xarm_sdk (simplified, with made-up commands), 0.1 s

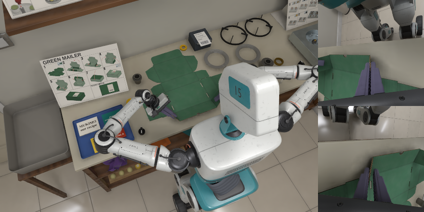R 362 -158 47, 9 50 -86, 15 85 51, 12. L 355 122 52, -24 -55 -80, -18 83 -52, 2. Base. Camera -202 395 1280, 46 -16 -87, -36 -93 -2
right.set_servo_cartesian([362.2, -157.8, 46.7, 149.3, -0.1, 170.0])
right.set_gripper_position(79)
left.set_servo_cartesian([355.0, 122.4, 51.7, -146.8, -17.5, -179.0])
left.set_gripper_position(13)
base.move(0.0, 0.0, 0.0)

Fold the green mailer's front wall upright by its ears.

right.set_servo_cartesian([373.4, -158.2, 51.9, 151.1, 1.2, 161.5])
right.set_gripper_position(0)
left.set_servo_cartesian([364.8, 122.5, 55.7, -146.1, -30.6, -178.8])
left.set_gripper_position(0)
base.move(-0.1, 0.1, 0.0)
